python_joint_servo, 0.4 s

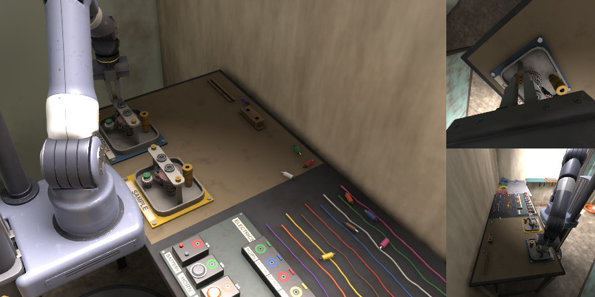R joints -61 43 84 0 53 170, 293 417 117, 0 0 -100, 95 -33 0, 13. Torso joints 585. Base. Camera -48 -752 939, 40 63 -67, 85 -53 1
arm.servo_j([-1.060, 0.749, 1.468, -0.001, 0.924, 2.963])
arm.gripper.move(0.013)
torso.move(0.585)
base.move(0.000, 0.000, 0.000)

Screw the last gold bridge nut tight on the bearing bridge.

arm.servo_j([-1.060, 0.748, 1.468, -0.001, 0.926, 2.963])
arm.gripper.move(0.028)
